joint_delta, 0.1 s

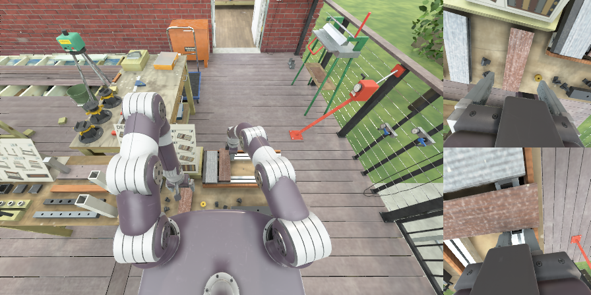R joints -14 83 7 50 -1 39 -76, 566 -70 54, 1 0 -100, 100 0 1, 29. L joints 2 45 16 131 -1 -13 0, 309 193 142, 0 0 -100, 2 -100 0, 94. Torso joints 897. Base. Head 0 55. Camera 17 -5 923, 57 0 -82, 0 -100 0

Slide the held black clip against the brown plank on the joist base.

R505464510531507495484499 L499499500501501499500500 B500500500 E500500
